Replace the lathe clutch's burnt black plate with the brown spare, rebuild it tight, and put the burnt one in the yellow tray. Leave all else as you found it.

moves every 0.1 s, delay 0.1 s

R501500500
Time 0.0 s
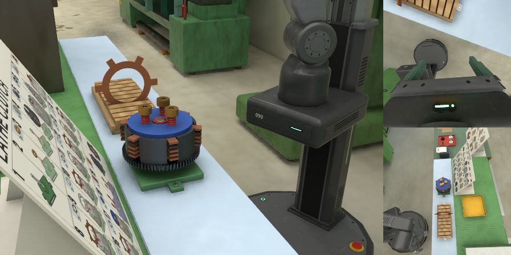C525 R483553543500600500430500571110e570464539

B505501500
B518502500
B534503500
B546504499
R498500497 B549505499
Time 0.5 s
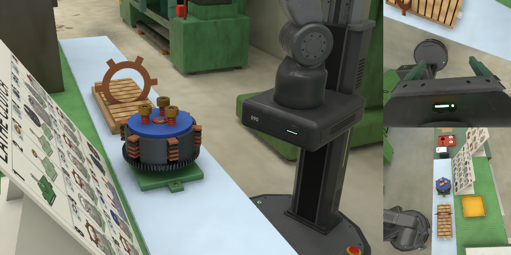C525 R479553538500600500430500571110e566464533

B544505500
B531504500
B515502500
hold
hold
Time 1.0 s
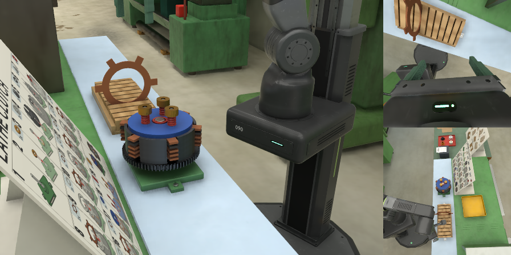C525 R466554522500600500430500571110e553464518

hold
hold
hold
hold
R503499488500505500460
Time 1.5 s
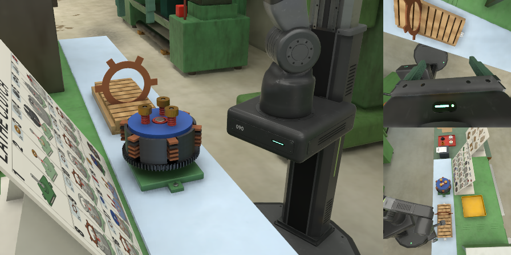C525 R466553523500600500430500571110e553464519

R505499473500511500460
R509499455500517500460
R511498442500522500500
R512498433500526500460
R512498430499527500460
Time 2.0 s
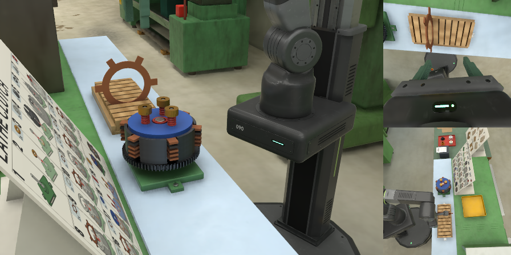C525 R469553506500600501448500586080e556463516

R513498430499528500466
R513498430499528500500
R513498430499528500500
R512498430499528500500
R512498430499527500500
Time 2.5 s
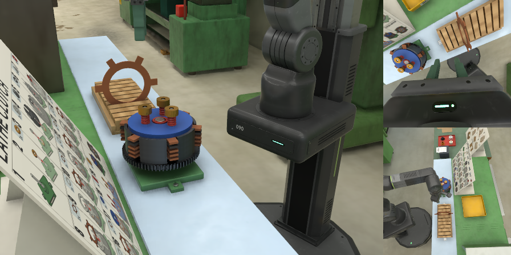C525 R476552465500600501503499600036e554464508

R513498430499527500500
R513498431499528500500
R512499433499527500500
R510501440499524500500
R509503451499520500500
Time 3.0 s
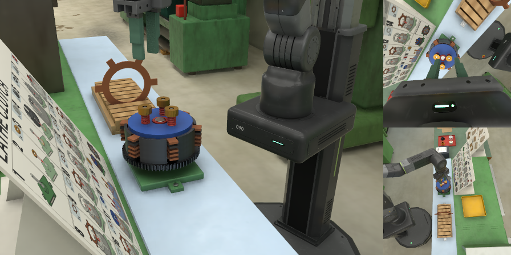C525 R483552428500600501550499587036e548469492

R506509469499513500500
R503513485499506500500
R500509496
R500503500
hold
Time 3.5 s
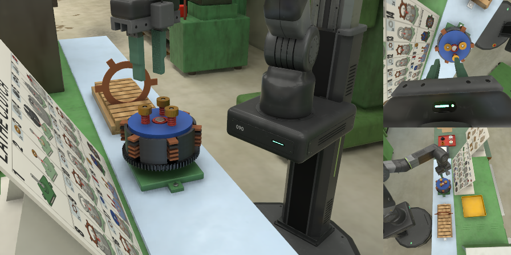C525 R484556416500600500564500577036e545473482

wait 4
R500499502
hold
hold
R501499501
hold
R500504502
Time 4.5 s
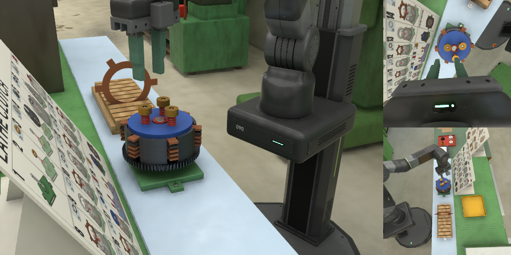C525 R484556416500600500564500577036e545473482

R498512504
R496519506
R496523508
R496524507
R497523505
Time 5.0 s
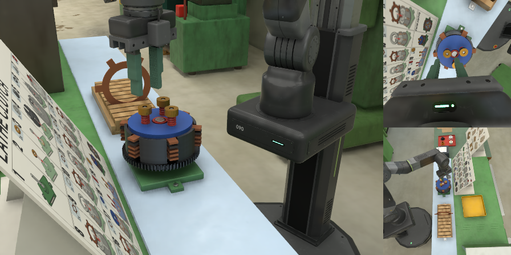C525 R483565419500600500564500577036e543473481

R498519504
R499515503
R500510502
hold
hold
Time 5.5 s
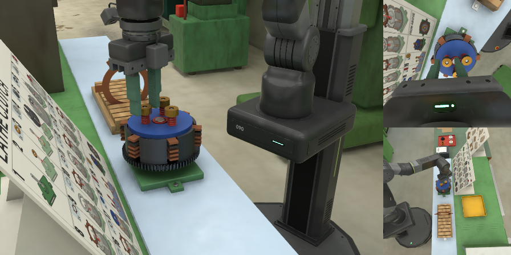C525 R482574420500600500564500577036e541475479

R501499501500500500474
hold
hold
hold
hold
hold
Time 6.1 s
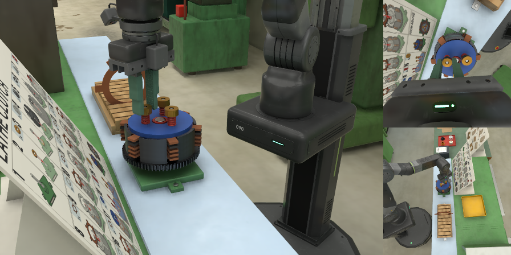C525 R482574420500600500564500577024e541475479

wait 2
R501499501500477500500
R501499501500454500500
R501499501500444500500
R501499501500443500500
R501499501500443500500
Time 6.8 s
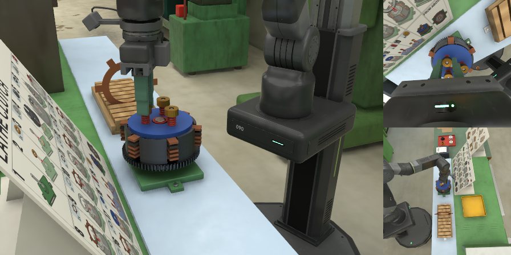C525 R482574420500600500515500599024e541475479

R500499501500444500500
R501499500500444500500
R501499500500443500500
R501499500500443500500
R501499500500443499500
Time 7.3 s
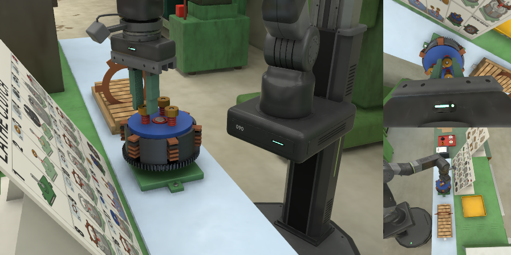C525 R482574420500600500416500554024e541475479

R501499500500443500500
R501499500500444500500
R501499500500444500500
R501499500500443499500
R501499500500443500500
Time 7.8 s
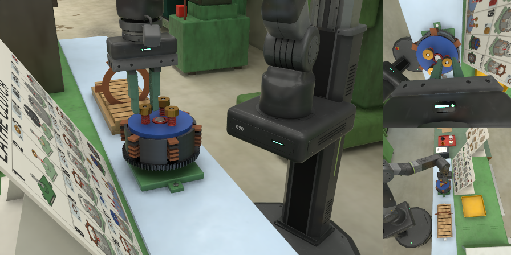C525 R482573420500600500411500454024e541475479

R502499500500444500500
R502499500500444500500
R502499500500443499500
R502499501500443499500
R502499501500443500500
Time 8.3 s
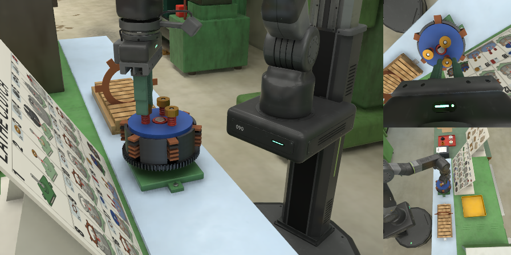C525 R481573420500600500496500400024e541475479

R502499501500444500500
R502499501500448500510
R502500501500467500507
R502500501500487500500
R501499501
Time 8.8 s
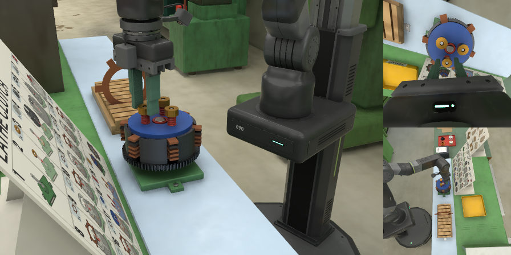C525 R482573420500600500569500428034e541475479

hold
hold
hold
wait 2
R500500501500525500500
R500499501500550500500
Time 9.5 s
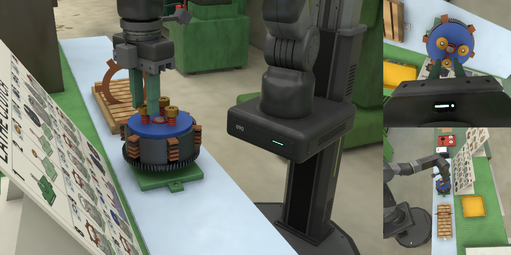C525 R482573420500600500571500429031e541475479

R500499501500560500500
R501499501500560500500
R501500501500560500500
R501499500500560500500
R500499500500561500500
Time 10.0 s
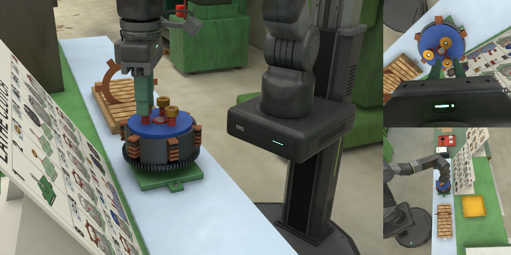C525 R482573420500600500487500401031e541475479

R500499501500561500500
R500500501500560500500
R501499501500560500500
R501499501500561500500
R500499501500561500500
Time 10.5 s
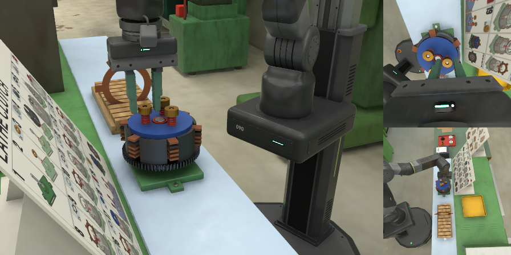C525 R482573420500600500402500479031e541475479

R500500501500560500500
R500500501500560500500
R501499501500561500500
R501499501500561500500
R500499500500560501500
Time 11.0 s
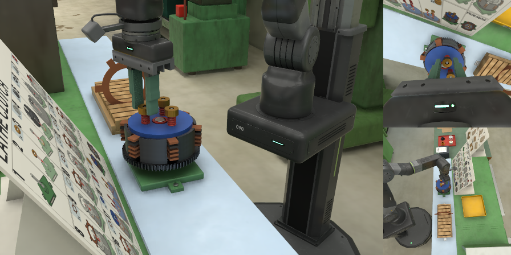C525 R482573420500600500439500579031e541475479

R500499500500560501500
R501499501499560500500
R501499501499561500500
R500499501500561500500
R500500501500560500500
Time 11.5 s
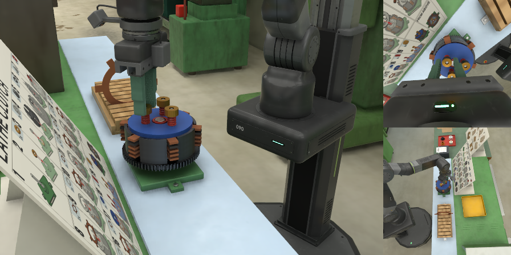C525 R482573420500600500545500589031e541475479

R500500501500560500500
R501499501500561500500
R501499501500561500500
R500499501500556501486
R500499501500535501500
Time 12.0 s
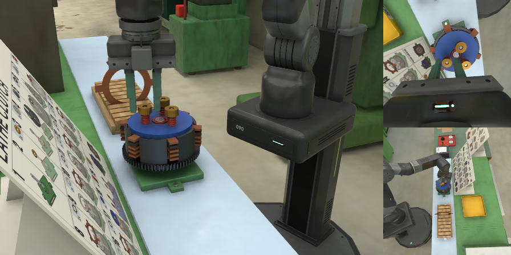C525 R482573420500600500600500498031e541475479

R501499501500513500500
hold
hold
hold
R500500500499496500500
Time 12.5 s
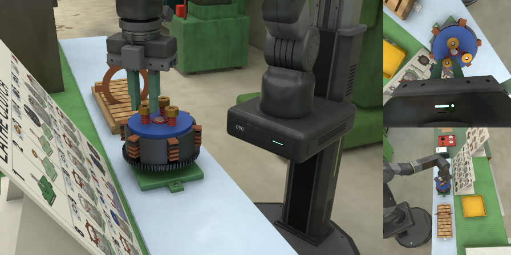C525 R482573420500600501594500467024e541475479

R500500500499475500492
R500500500500453500500
R501500500500442500500
R501500501500439500500
R501500501500439500500
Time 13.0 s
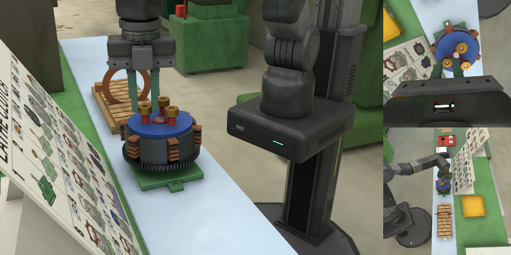C525 R482573420500600500599500513024e541475479

R501500501500440500500
R501500501500440500500
R501500501500439500500
R501500501500439500500
R501500501500439500500
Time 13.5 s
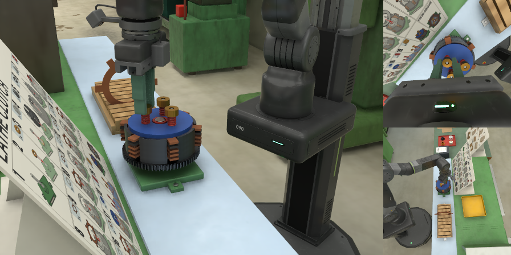C525 R481573420500600500521500598024e541475479

R501500501500440500500
R501500501500440500500
R501500501500439500500
R501500501500439500500
R501500501500440500500
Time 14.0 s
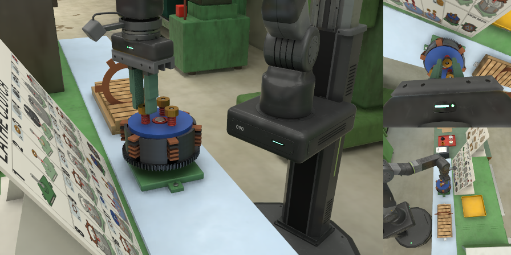C525 R481573420500600500421500561024e541475479

R501500501500440500500
R501500501500439500500
R501500501500439500500
R500500501500440500500
R500500501500440500500
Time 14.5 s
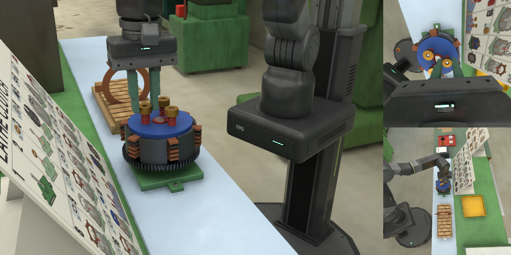C525 R482573420500600500411500455024e541475479

R500500501500439500500
R500500501500439500500
R500500501500440500500
R500500501500440501500
R500500501500440501500
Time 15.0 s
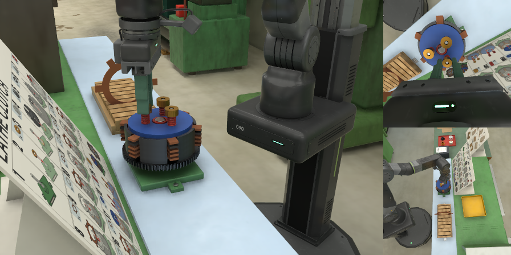C525 R482573420500600500501500400024e541475479

R500500501500444500510
R500500501500464500507
R500500501500486500500
hold
hold
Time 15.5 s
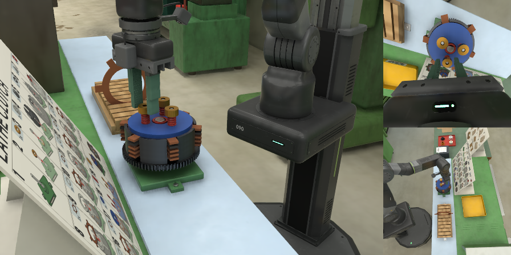C525 R482573420500600500571500429034e541475479

hold
hold
hold
R501499500500525500500
R501499500500550500500
R500499501500559501500
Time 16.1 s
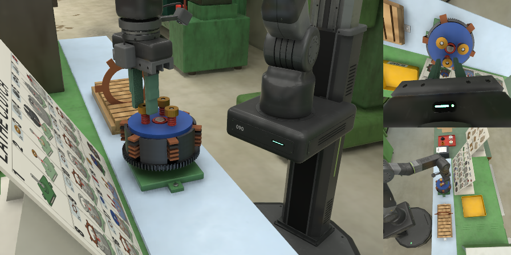C525 R482573420500600500560500420031e541475479

R500499501500560501500
R501499501500561500500
R501500501500561500500
R500500501500560500500
R500499501500560500500
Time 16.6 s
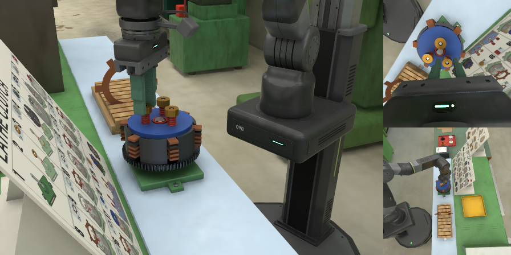C525 R482573420500600500465500406031e541475479

R500499501500561500500
R501499501500561500500
R501499501500560500500
R501499501500560500500
R500500501500560500500
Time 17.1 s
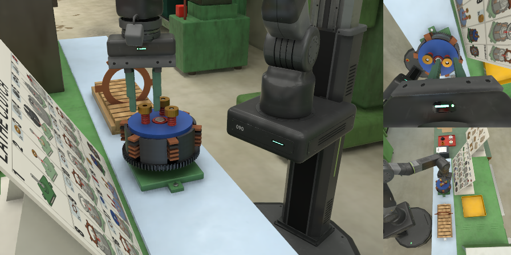C525 R482573420500600500400500502031e541475479

R500500501500561500500
R500499501500561500500
R501499500500560500500
R501499500500560500500
R501499501500561500500
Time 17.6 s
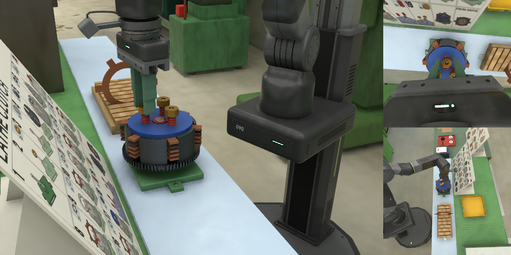C525 R481573420500600500448500586031e541475479

R500499501500561501500
R500500501500560501500
R501500501500560500500
R501499501499560500500
R500499501499561500500
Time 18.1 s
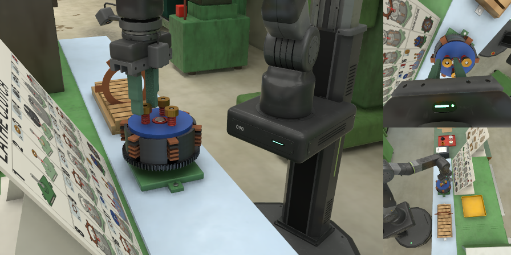C525 R482573420500600501564500577031e541475479

R500499501500561500500
R500499501500560500500
R501499501500556500486
R501499501500536500500
hold
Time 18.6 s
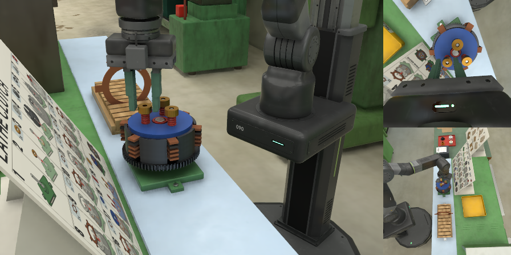C525 R482573420500600500598500478031e541475479

hold
hold
hold
R500500501500496500500
R500500501500476500492
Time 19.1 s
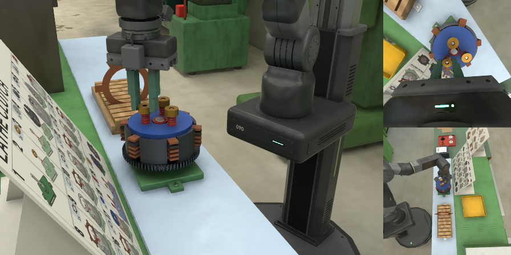C525 R482573420500600500595500468024e541475479

R500500501500453500500
R500500501500442500500
R501500501500440500500
R501500501500439500500
R501500501500439500500
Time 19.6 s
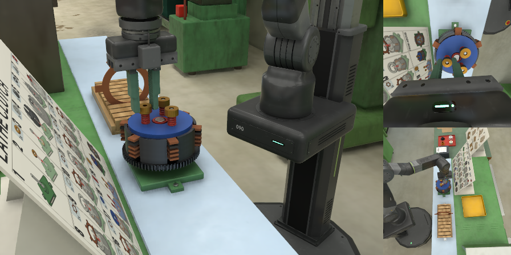C525 R482573420500600500584500555024e541475479

R501500501500439500500
R501500501500440500500
R501500501500440500500
R501500501500439500500
R501500501500439500500
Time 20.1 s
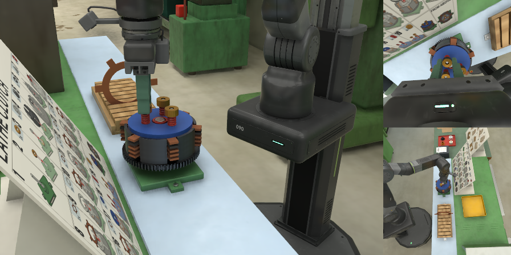C525 R482573420500600500487500599024e541475479

R501500501500440500500
R501500501500440500500
R501500501500439500500
R501500501500439500500
R501500501500440500500
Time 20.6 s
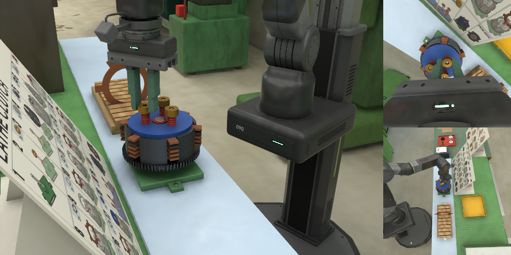C525 R482573420500600500405500531024e541475479

R500500501500440500500
R500500501500439500500
R500500501500439500500
R500500501500440500500
R500500501500440500500
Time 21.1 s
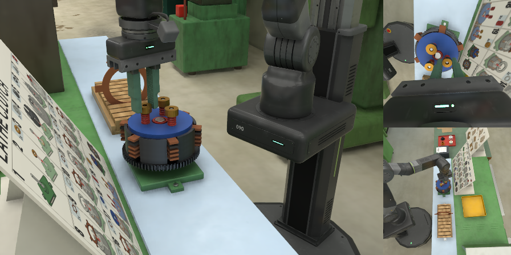C525 R482573420500600500423500436024e541475479

R500500501500439500500
R500500501500439501500
R500500501500440501500
R500500501500440500500
R500500501500444500510
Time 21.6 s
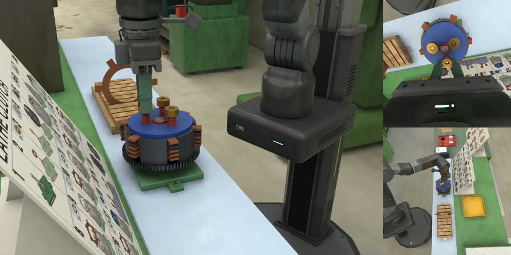C525 R482573420500600500534500406024e541475479

R500500501500464500507
hold
R500500501500498500500
hold
hold
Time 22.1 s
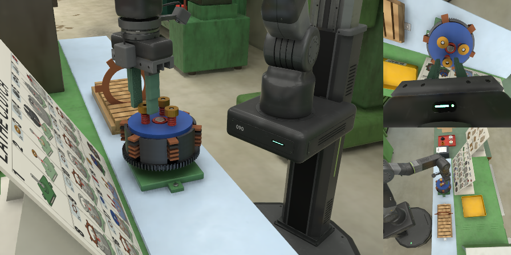C525 R481573420500600500570500429031e541475479

hold
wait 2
R501499501500524501500
R501499501500549501500
R501499501500560500500
R500499501500561500500
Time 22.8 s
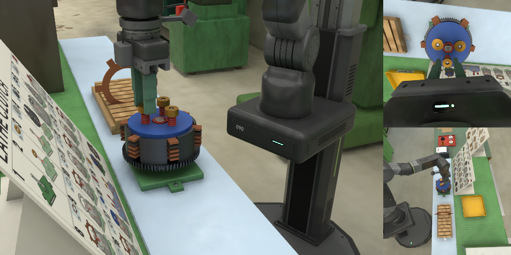C525 R482573420500600500552500414031e541475479

R500499501500561500500
R501499500500560500500
R501499500500560500500
R500500501500561500500
R500500501500561500500
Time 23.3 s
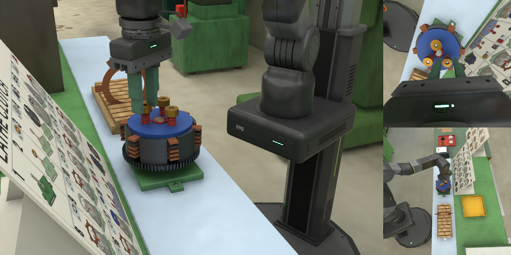C525 R482573420500600500445500416031e541475479

R500500501500560500500
R501499501500560500500
R501499501500561500500
R501499501500561500500
R500499501500560500500
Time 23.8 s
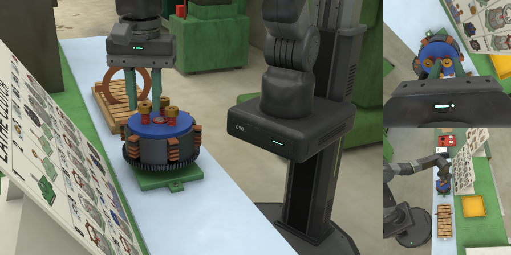C525 R482573420500600500403500524031e541475479

R500499501500560500500
R500499501500560500500
R501500501500561500500
R501500501500561500500
R501499501500560500500
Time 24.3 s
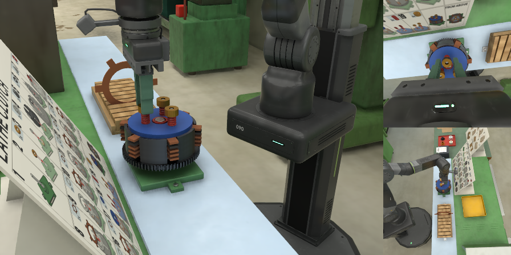C525 R481573420500600500468500595031e541475479

R500499500500560500500
R500499500500560501500
R501500501500561501500
R501499501500561500500
R500499501499560500500
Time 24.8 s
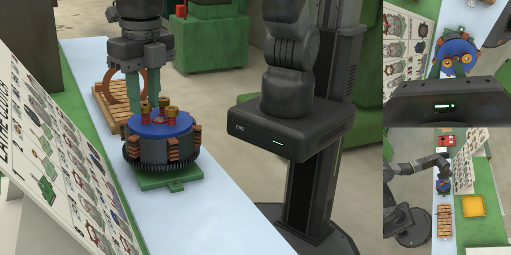C525 R482573420500600500579500561031e541475479

R500499501500560500500
R501499501500557500486
R501499501500536500500
hold
R500499501500502500500
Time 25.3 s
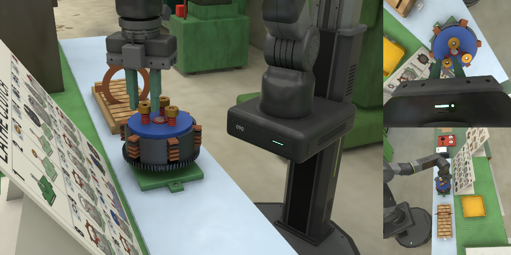C525 R482573420500600500595500469024e541475479

R500499501500496500500
R500499501500475500492
R501499501500452500500
R501499501500442500500
R501499501500440500500
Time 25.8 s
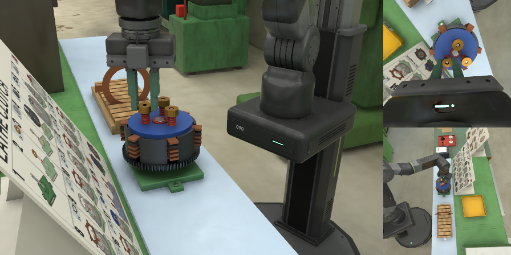C525 R482573420500600500600500502024e541475479

R501499501500439500500
R501499501500439500500
R501499501500440500500
R501499501500440500500
R501499501500439500500
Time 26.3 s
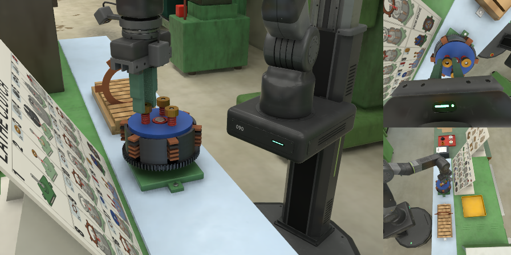C525 R482573420500600500551500586024e541475479

R501499501500439499500
R501499501500440499500
R501499501500440500500
R501499501500439500500
R501499501500439500500
